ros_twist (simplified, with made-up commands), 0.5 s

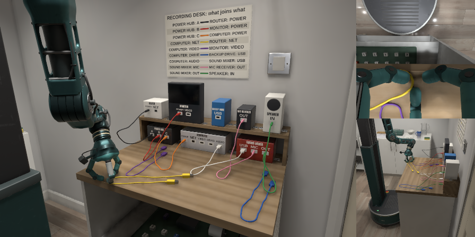R 280 113 0, 0 0 -100, 50 87 0, 23, tips 0 -19 136, 18 10 137, -18 10 136. Base. Camera -258 -480 430, 85 46 -26, 47 -88 -2

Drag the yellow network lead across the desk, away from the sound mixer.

twist: {linear: {x: 0.001, y: 0.000, z: 0.015}, angular: {x: 0.00, y: 0.00, z: 0.00}}
gripper: {position: 0.026}
thumb: {thumb_x: 0.000, thumb_y: 0.001, thumb_z: 0.000}
index: {index_x: 0.000, index_y: 0.000, index_z: 0.000}
middle: {middle_x: 0.000, middle_y: 0.000, middle_z: 0.000}
cmd_vel: {linear: {x: 0.000, y: 0.000}, angular: {z: 0.000}}
